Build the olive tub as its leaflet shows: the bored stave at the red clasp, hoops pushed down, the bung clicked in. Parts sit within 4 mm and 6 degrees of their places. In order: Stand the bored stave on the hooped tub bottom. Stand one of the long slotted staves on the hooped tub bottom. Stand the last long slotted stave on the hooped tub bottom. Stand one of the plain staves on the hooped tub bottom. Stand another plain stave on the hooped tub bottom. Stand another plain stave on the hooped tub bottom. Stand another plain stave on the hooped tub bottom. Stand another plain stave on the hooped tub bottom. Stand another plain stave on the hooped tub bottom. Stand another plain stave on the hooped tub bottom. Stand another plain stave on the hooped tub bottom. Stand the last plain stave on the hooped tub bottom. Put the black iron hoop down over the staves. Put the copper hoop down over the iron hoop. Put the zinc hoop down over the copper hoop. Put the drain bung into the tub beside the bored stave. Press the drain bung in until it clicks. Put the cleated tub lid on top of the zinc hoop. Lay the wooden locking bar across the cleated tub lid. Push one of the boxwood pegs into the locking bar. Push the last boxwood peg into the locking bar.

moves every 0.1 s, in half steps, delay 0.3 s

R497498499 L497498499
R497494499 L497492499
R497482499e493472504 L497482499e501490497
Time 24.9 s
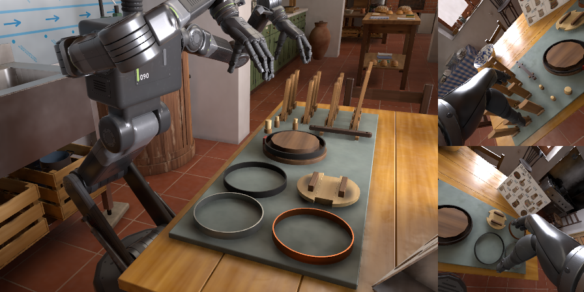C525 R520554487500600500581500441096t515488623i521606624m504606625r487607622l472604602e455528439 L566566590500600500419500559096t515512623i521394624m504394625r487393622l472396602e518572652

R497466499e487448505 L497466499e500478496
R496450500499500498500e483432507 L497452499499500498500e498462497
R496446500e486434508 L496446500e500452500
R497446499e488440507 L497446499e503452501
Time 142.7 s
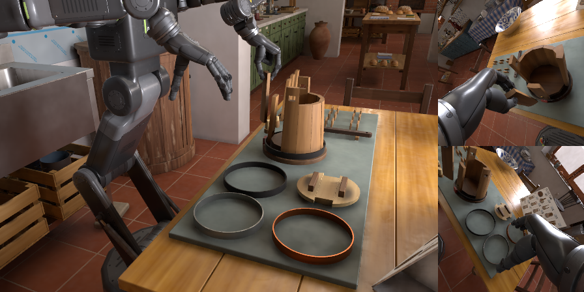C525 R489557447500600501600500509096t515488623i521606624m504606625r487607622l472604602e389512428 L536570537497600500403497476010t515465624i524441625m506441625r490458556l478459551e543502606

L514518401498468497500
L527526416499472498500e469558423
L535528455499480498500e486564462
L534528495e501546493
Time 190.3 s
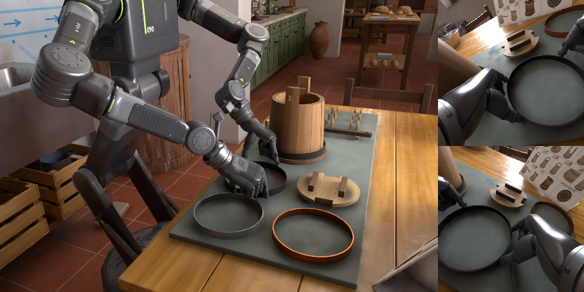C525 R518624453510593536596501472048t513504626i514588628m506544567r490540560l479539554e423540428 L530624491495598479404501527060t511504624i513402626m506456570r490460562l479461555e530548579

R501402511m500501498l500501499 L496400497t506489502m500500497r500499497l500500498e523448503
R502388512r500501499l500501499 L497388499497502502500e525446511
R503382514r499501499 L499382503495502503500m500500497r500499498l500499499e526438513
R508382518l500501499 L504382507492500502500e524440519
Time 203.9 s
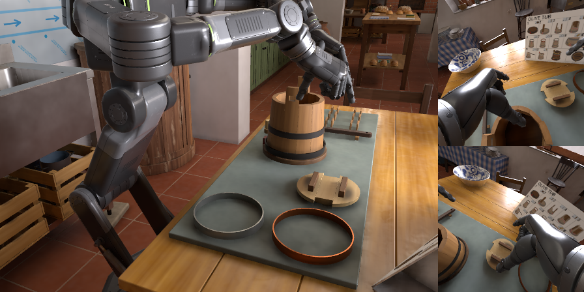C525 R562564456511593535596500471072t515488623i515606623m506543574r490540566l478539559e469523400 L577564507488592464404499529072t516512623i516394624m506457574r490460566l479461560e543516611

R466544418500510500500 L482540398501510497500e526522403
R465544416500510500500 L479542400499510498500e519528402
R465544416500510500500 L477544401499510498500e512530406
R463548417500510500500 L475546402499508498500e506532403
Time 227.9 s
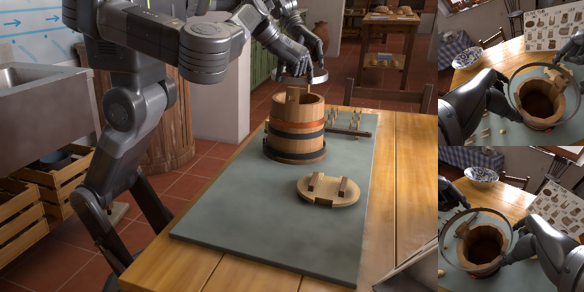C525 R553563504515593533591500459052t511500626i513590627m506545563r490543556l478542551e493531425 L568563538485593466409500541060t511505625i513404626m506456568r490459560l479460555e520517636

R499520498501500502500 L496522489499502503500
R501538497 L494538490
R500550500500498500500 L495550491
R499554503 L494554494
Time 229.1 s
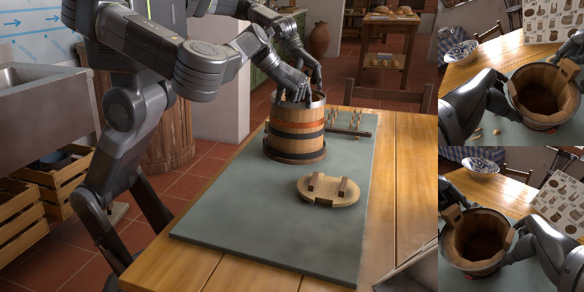C525 R553582503514593533591501459052t511500626i513590627m506545563r490543556l478542551e490540425 L569582537483593466409499541059t511505625i513404626m506456568r490459560l479460555e522522634

L494502494
hold
hold
Lm500500499l500500499
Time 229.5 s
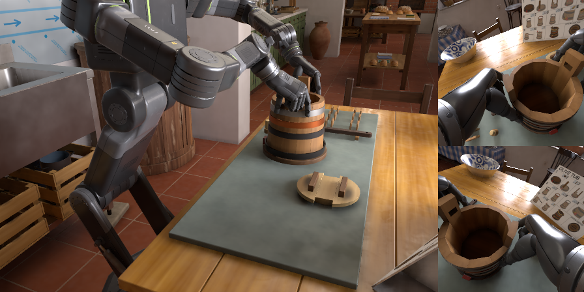C525 R553587503514593533591501459053t511500626i513590627m506545563r490543556l478542551e489543426 L568587537483593466409499541060t511505625i513404626m506456568r490459560l479460555e523524634

Rt504501500i502500500m500500502r500499502l500499501 Lt504498501i502501501m500500501r500500501l500500501
Rt504494499i502509499m500499506r500499504l501499503 Lt504504499i502494499m500500504r500501503l500501502
Rt504489497i502515497m500497509r500497507l501498507 Lt504507499i502491498m500500506r500501505l500502503
Rt504488497i502515497m500499508r500498508l500499504 Lt504507498i502491497m500500505r500501505l500502503
Rt503491497i501510497m500500506l500499502 Lt504506499i501493498m500500503r500500502l500500502
Rt502494498i500503499l500500502 Li500497499r499500501
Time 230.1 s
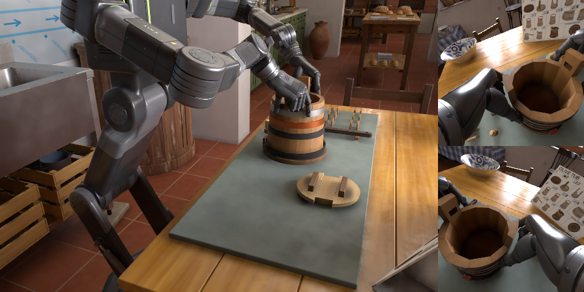C525 R553587503514593533591501459058t512497625i514595626m506544566r490542559l478541553e489543426 L568587537483593466409499541063t512507624i514401626m506457570r491460562l479460556e523524634

Rt500499500 Ll500499501
Rt500501501 Lt500499501
Rl500500501
Lt499498501
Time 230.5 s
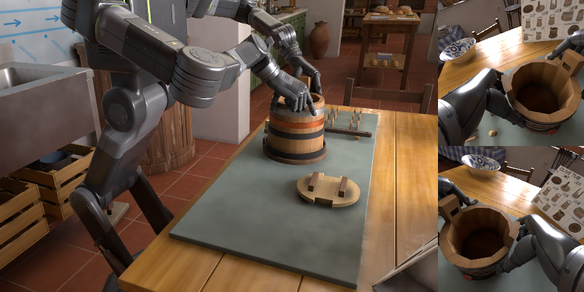C525 R553587504514593533592501460075t516486622i515607623m506543574r490540566l478540557e489543426 L568587537483592466409499542074t516514622i516395624m506457574r490460566l479461559e523524633

hold
hold
Rl501499501
hold
hold
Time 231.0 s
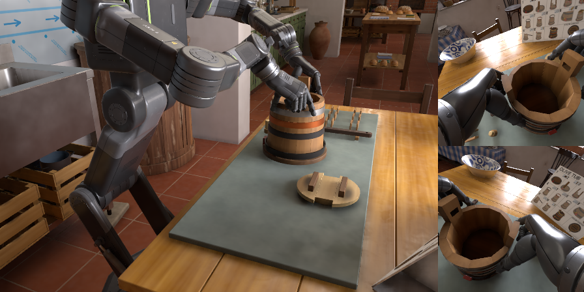C525 R553587504514593533591501460073t516487623i515606623m506543574r490540566l478540559e489542426 L568587537483592466409499542073t515513623i515394624m506457574r490460566l478461559e523524633

Lt501498500
hold
L497498499
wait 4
Lt501498500
hold
Lt501497500
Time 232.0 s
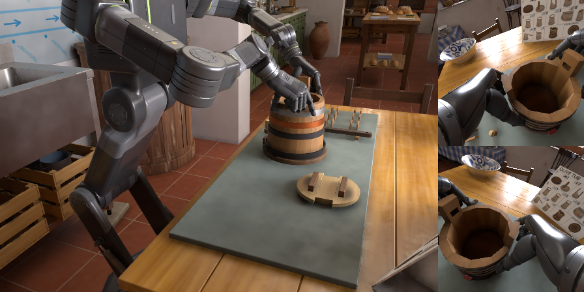C525 R553587504514593533591501460073t516487623i515606623m506543574r490540566l479539560e489542426 L568587537483592466409499542071t515511623i515394624m506457574r490460566l478461559e523524633

Lt501497501
Lt501497501
hold
hold
hold
Lt502498501
hold
hold
hold
hold
hold
hold
Lt502498500
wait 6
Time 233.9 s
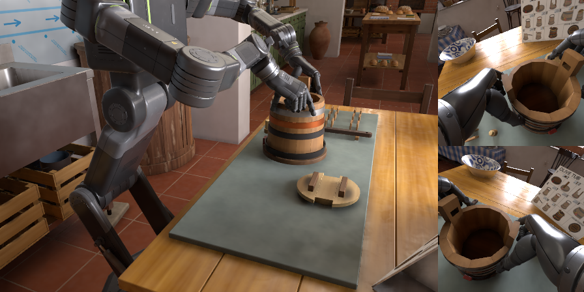C525 R553587504514593533591501460073t516487623i515606623m506543574r490540566l479539560e489542426 L568587537483592466409499542070t515510623i515394624m506457574r490460566l478461559e523524633

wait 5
R498498497 L500496500
R491492484 L505490513t503498501
R485480469 L513480527
R482452464e485482469 L514454533t501500500
R484426472 L508426527t498503500
R489408483 L503406517
R494404494 L498404505t498503500
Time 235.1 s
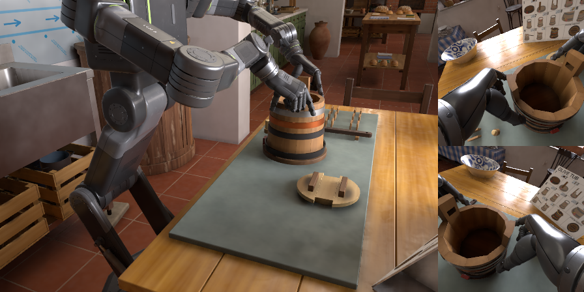C525 R552586502514593533592501460073t516487623i515606623m506543574r490540566l479539560e488541423 L569586539483592466409499542069t517509623i515394624m506457574r490460566l478461559e521523635

R497420499 L497420499500500500500
R498442501 L499442498
R499468498 L499468498
hold
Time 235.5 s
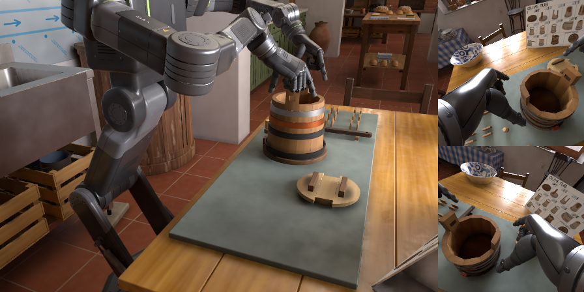C525 R550568497514593533591500459073t516487623i515606623m506543574r490540566l479539560e488533419 L571569544484592466409499541072t516512623i515394624m506457574r490460566l478461559e517517638

hold
hold
hold
hold
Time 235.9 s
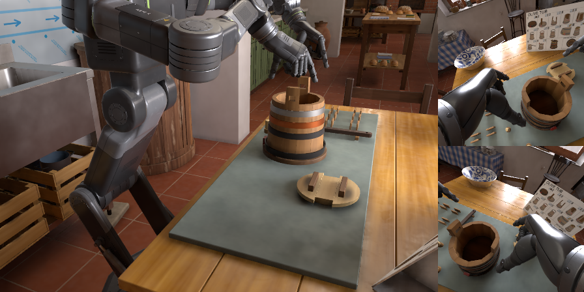C525 R550561497514593533592501460073t516487623i515606623m506543574r490540566l479539560e489529419 L571561544483592466409499541072t515512623i515394624m506457574r490460566l478461559e517516639

R496498497 L496498497
R497498495 L495498496
hold
R496498497
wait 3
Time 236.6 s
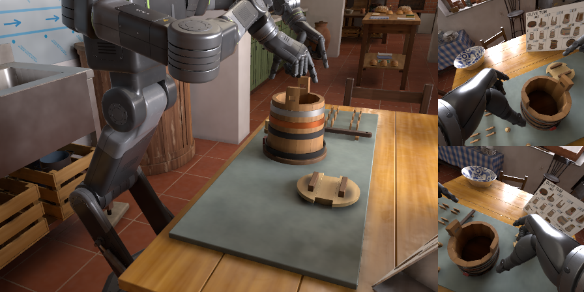C525 R550561497514593533591501460073t516487623i515606623m506543574r490540566l479539560e489529418 L571561543483592466409499541072t515512623i515394624m506457574r490460566l478461559e517516638

Li501500500m500500502
Li503500500m499497518
Li506500501m499479540
Li507500500m500455547
Lm501446533
Li503500500m501458513
Lm501476501
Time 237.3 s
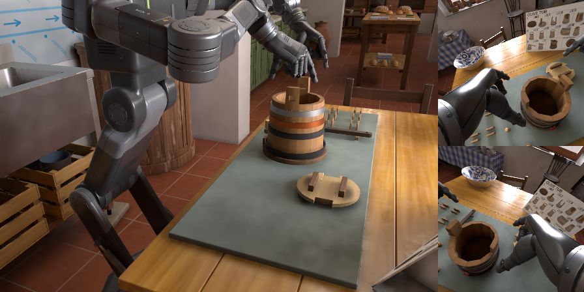C525 R550561497514593533591501460073t516487623i515606623m506543574r490540566l479539560e489529418 L571561543483592466409499541073t515512623i518394624m505454593r490460566l478461559e517516638

hold
hold
hold
hold
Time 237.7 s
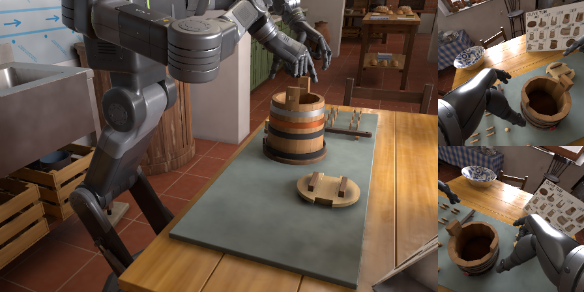C525 R550561497514593533591501460073t516487623i515606623m506543574r490540566l479539560e489529418 L571561543483592466409499541096t515512623i524394624m506398626r490460566l478461559e517516638

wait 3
B501502496
B503511484
L499498498 B507524467
B512536450
B515543439
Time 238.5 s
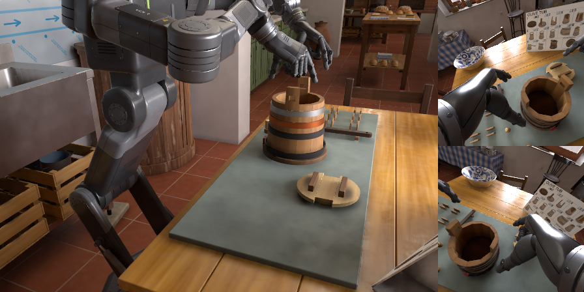C525 R550561496514593533591501459073t516487623i515606623m506543574r490540566l479539560e489529418 L571561543483592466409499542096t515512623i524394624m506394626r490460566l478461559e518516638

B516547434
B516546436
B514540444
B510529458
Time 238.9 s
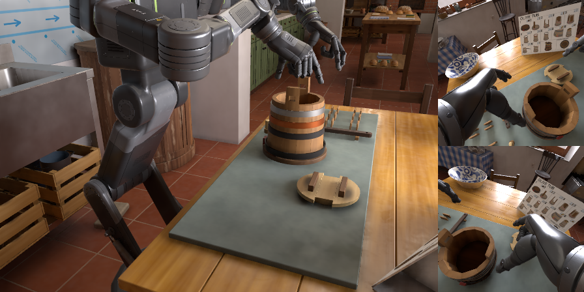C525 R555561493518593531585500448073t516487623i515606623m506543574r490540566l479539560e485529424 L582561537479592468415499553096t515512623i524394624m506394626r490460566l478461559e541516638

B505516476
hold
hold
hold
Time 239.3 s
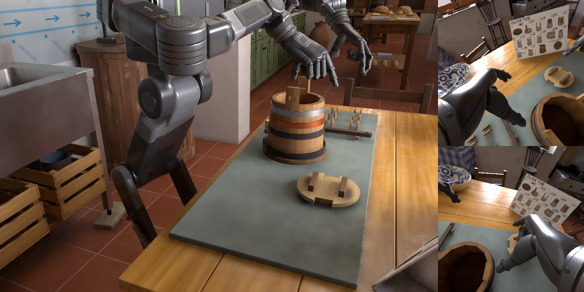C525 R563561490522593528577501436073t516487623i515606623m506543574r490540566l479539560e480529431 L596562529474592471424499565096t515512623i524394624m506394626r490460566l478461559e572516633

hold
hold
hold
hold
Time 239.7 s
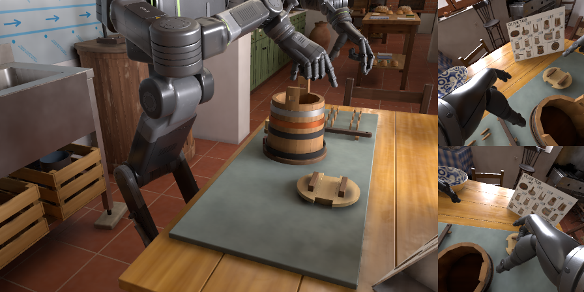C525 R561561487524593528575501434073t516487623i515606623m506543574r490540566l479539560e480529431 L595560525474593472426499567096t515512623i524394624m506394626r490460566l478461559e574516633

hold
R494498497
hold
R498498501
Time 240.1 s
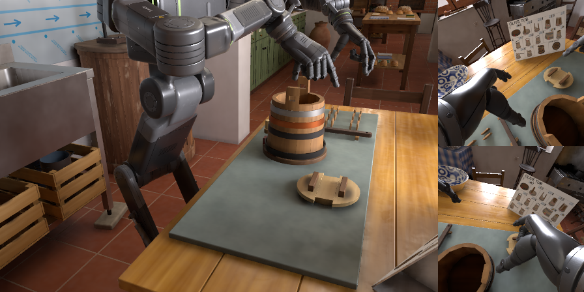C525 R563561488523593527575501434073t516487623i515606623m506543574r490540566l479539560e481529432 L597561526474592472426499567096t515512623i524394624m506394626r490460566l478461559e574516633

hold
hold
hold
hold
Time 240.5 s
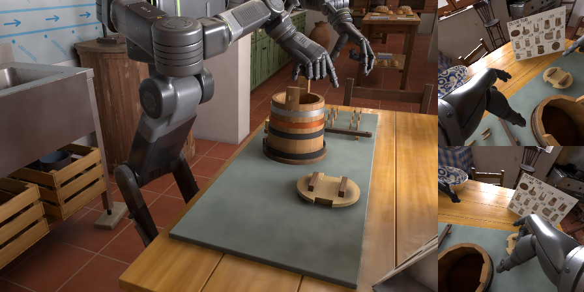C525 R562561488523593527575501434073t516487623i515606623m506543574r490540566l479539560e480529432 L596561526474592472426499567096t515512623i524394624m506394626r490460566l478461559e574516633

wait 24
R496498500497494499500t499508502i500490502 L493504504501504493500t500492502i500508502m500503500
R493496504493486499500t499514502i500485502 L490512510500508488500t500486502i500513502m500508500
R492496507487478498500t500516501i500483501 L485524518500512479500t500484501i500515501m500511500
R492496511483472498500t500511500i500487500 L482530521501514472500t500489500i500511500m500511500
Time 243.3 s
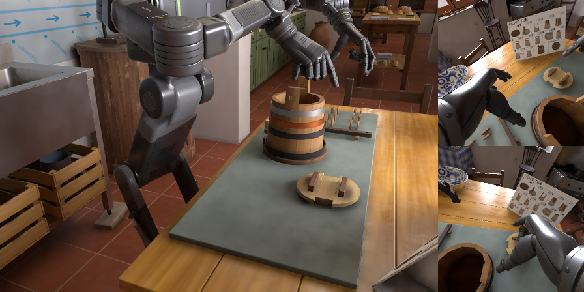C525 R563561488523593527575501434073t516487623i515606623m506543574r490540566l479539560e480529432 L596561526474592472426499567096t515512623i524394624m506394626r490460566l478461559e574516633

R491498512480470497500t500509499i500488500 L480534525501518470500t500491500i500510500m500511500
R492498511480468497500t500511500i500487500 L481536527501518470500t500489500i500511500m500512500
R492500511480468497500t500513500i500488500 L482538529502520467500t500487500i500511500m500512500
R493500513480468497500t500512500i500495500 L482536529502520467500i500505500m500512500
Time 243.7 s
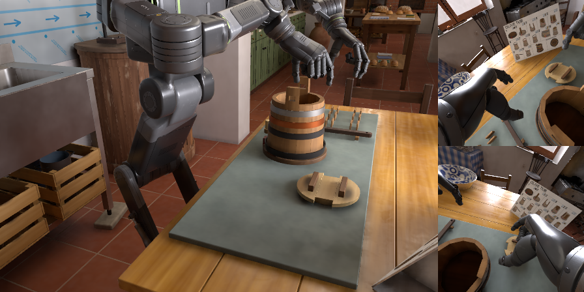C525 R562561489521595524582496443050t515502625i515590625m506543574r490540566l479539560e480527431 L595565528482595474430507571077t515498625i524409626m506403626r490460566l478461559e571515636

R493498513480468497500t500510500i500495500 L482536529503520469500t500498500i500505500m500505500
R493500513480466497500t500500499i500496500 L480536530501520470500t500498500m500505500
R492500511480466497500t501503499i501490499m500500498r500501498l500501498 L480534530501522470500t500498499i500504499m500501499
R492500511480468497500t500502500i500499500m500500501r500500501l500501500 L480532530503522469500t500499500i500501500m500503500
